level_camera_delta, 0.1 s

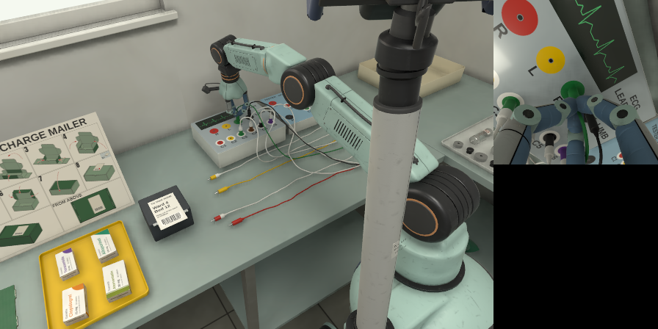R -75 671 1064, 5 99 16, 47 -16 87, 0, tips 0 -5 146, 7 4 147, -8 5 146. Base. Camera 785, -4 65 76, 100 6 0

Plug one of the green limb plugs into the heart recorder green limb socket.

R501505501499500500500t500505498i490494495m509494496 B500500500
